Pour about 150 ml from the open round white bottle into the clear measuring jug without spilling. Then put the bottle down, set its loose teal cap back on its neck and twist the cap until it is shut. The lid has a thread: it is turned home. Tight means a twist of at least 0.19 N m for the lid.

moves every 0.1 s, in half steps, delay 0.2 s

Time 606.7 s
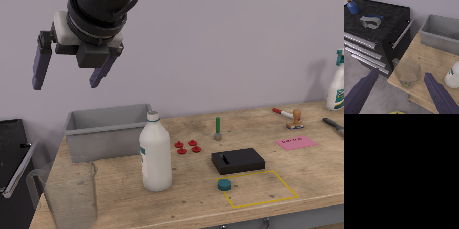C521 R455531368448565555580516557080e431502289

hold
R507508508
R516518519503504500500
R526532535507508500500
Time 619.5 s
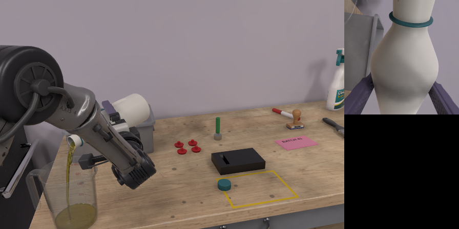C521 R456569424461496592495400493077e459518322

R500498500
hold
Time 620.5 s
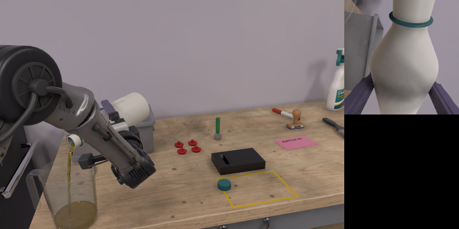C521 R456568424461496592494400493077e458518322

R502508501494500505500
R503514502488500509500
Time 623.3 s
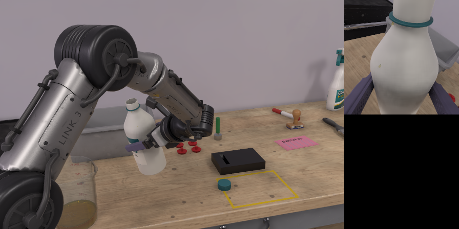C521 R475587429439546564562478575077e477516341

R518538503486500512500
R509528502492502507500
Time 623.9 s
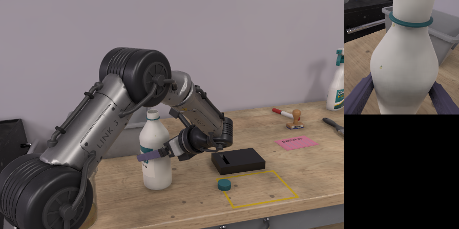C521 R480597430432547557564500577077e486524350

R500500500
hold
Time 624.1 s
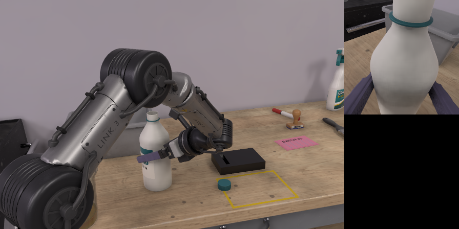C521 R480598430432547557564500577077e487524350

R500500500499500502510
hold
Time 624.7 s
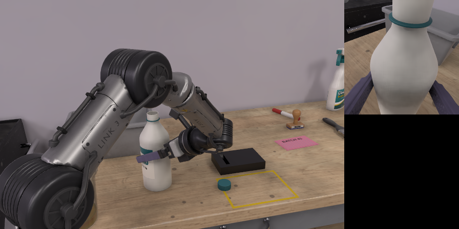C521 R480598431432547556564500577080e487524350

R500442500
R500434500501498498500
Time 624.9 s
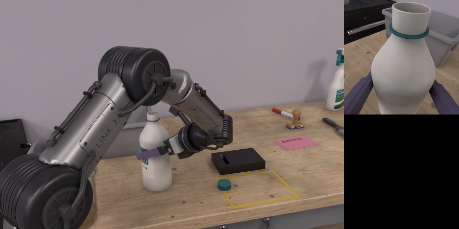C521 R480595431432547556564501577080e486523349

R505434496502498497500
R519436484505492486500
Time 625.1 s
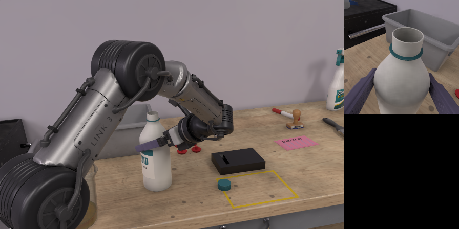C521 R480588431432547556564500577080e484520347

R537442470509484474500
R555446456515476464500
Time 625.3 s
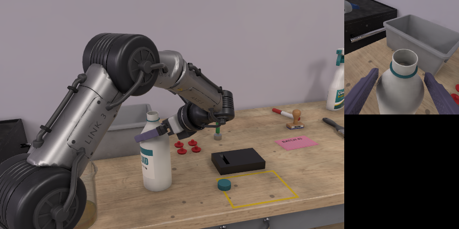C521 R481581430432547556563499577080e482518345

R567450448519470454500
R573454442519466452500
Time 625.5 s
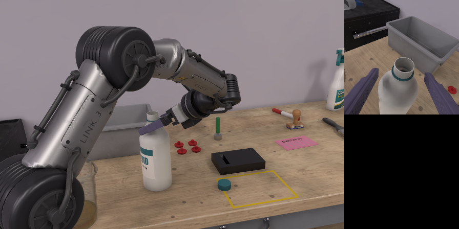C521 R485574427434552554558491581080e482515342

R576456442516464452500
R575456444513462452500
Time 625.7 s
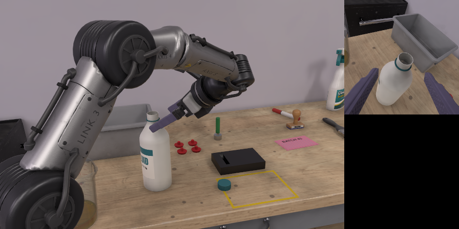C521 R492569421437559551546475585080e482514338

R571462448513458452500
R560496470512456454500
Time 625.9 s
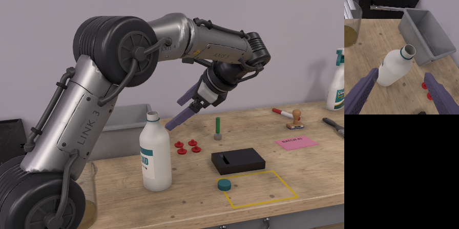C521 R500564415442567547529463588080e484513336

R548536496510454457495
R538566516507450458500
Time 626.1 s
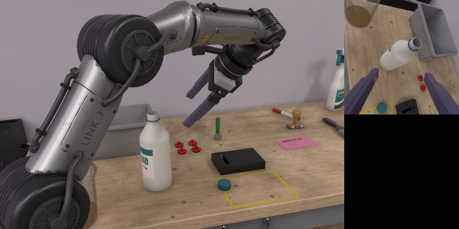C521 R508559409449575542507455589080e485512335

R532584527507448458495
R528586529504448461500
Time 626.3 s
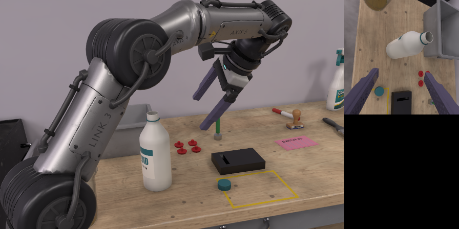C521 R514563408455581536484452586075e487514337

R526580525503448462496
R524570521500446463500
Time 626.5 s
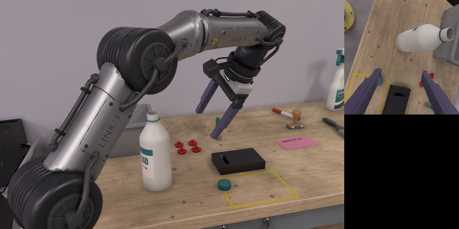C521 R518572411462587530459455579070e489517341

R524566518498446466496
R524564518496446469500
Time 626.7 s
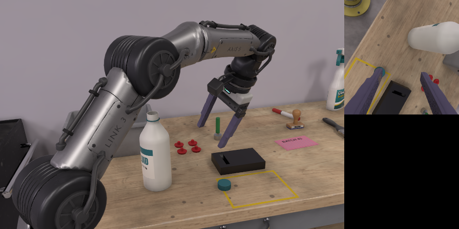C521 R520581414469592524439461569066e490520346

R522564517493444470496
R522562517490444473500
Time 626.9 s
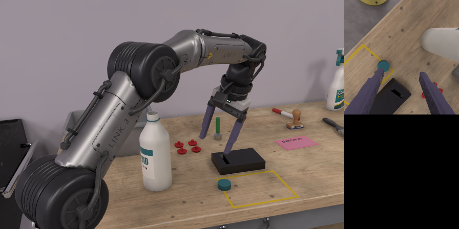C521 R523588416477596518421471554062e490523350

R524560515489446474500
R520552513491452478500
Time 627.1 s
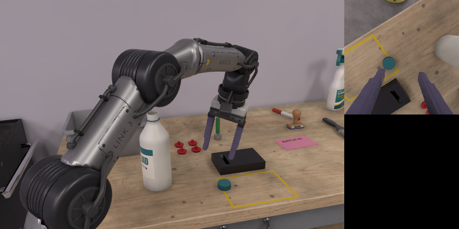C521 R526595417485598511409482536058e490526354

R514540511492464484500
R508522506494480491500
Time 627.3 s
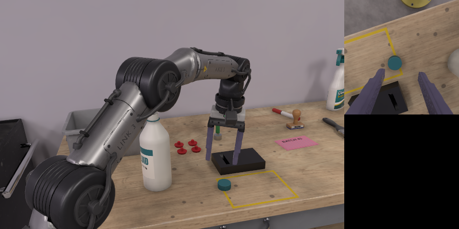C521 R528602419493600504402492517058e490530358

R502506501498494496497
R500498500500500500500
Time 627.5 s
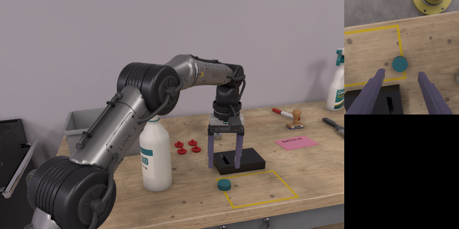C521 R530606420499600501400499502058e490532361

hold
hold
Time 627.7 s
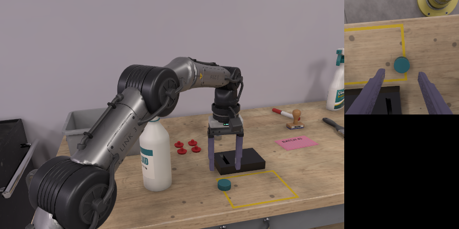C521 R530607421500600500400500499055e489532362

hold
R500512500
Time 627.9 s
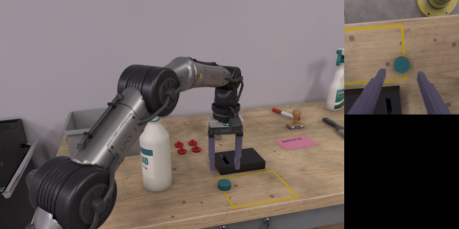C521 R530607421500600500400500499055e489532362

R500526500
R498538499
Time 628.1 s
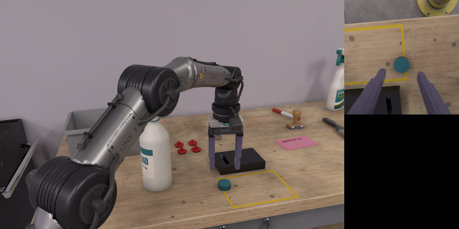C521 R530607421500600500400500499055e489532362

R498542499
R500540500
